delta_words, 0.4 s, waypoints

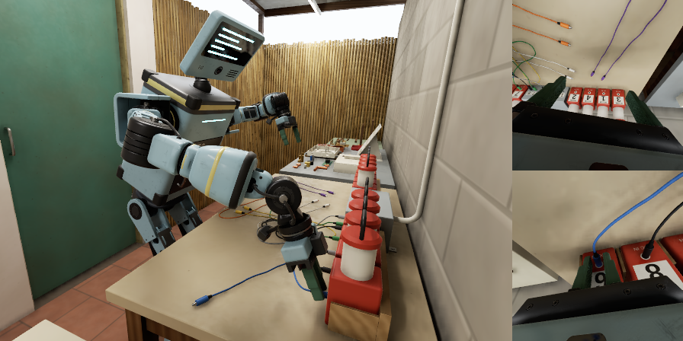R 139 364 467, 38 91 -17, 38 1 92, 21. L 182 177 1291, 34 91 -25, 61 -1 80, 110. Base. Camera 413, 1 25 97, 100 -3 0

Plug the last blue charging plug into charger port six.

R left 3 up 5 away 1 tipaway 0 L right 0 B500500500
